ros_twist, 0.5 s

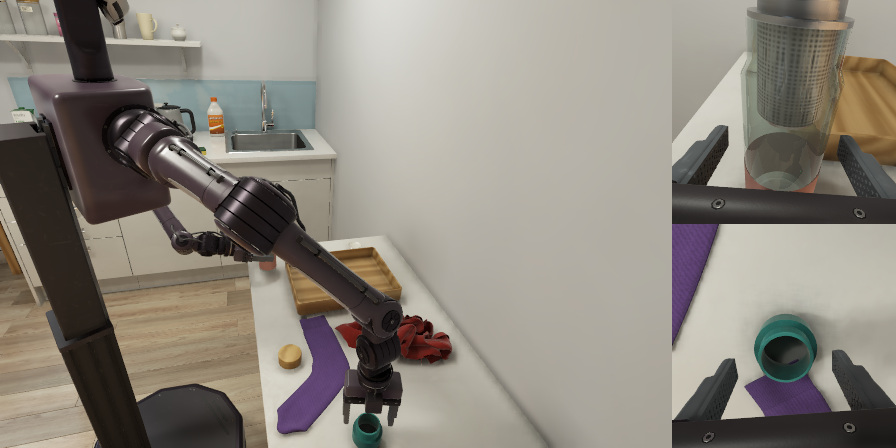R 268 -646 66, 0 0 -100, 71 -71 0, 83. L 469 22 77, 86 -45 -24, -46 -89 0, 96. Base. Camera -145 -933 794, 62 63 -47, 73 -69 5

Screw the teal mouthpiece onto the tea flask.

right_twist: {linear: {x: 0.000, y: -0.001, z: -0.083}, angular: {x: 0.01, y: 0.01, z: 0.00}}
right_gripper: {position: 0.083}
left_twist: {linear: {x: 0.000, y: 0.000, z: 0.000}, angular: {x: 0.00, y: 0.00, z: 0.00}}
left_gripper: {position: 0.096}
cmd_vel: {linear: {x: 0.000, y: 0.000}, angular: {z: 0.000}}
